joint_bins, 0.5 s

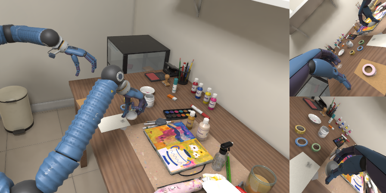R joints 71 30 -38 91 39 -91 31, 904 -227 857, 1 0 -100, 100 4 1, 55, tips 15 4 144, 24 73 142, 6 74 142, -9 33 65. L joints 92 47 -73 118 45 -70 58, 773 126 912, 28 -8 -96, -92 25 -29, 72, tips 15 2 142, 23 -85 142, 6 -85 142, -10 -86 138. Torso joints 208. Camera 562 -952 1453, 41 74 -53, 90 -43 10

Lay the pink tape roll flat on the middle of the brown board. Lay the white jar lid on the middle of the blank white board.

111 126 118 157 122 128 141 89 128 128 128 128 128 128 128 128 128 128 128 128 128 129 128 129 129 128 127 174 128 128 128 128 128 128 128 128 128 128 128 128 128
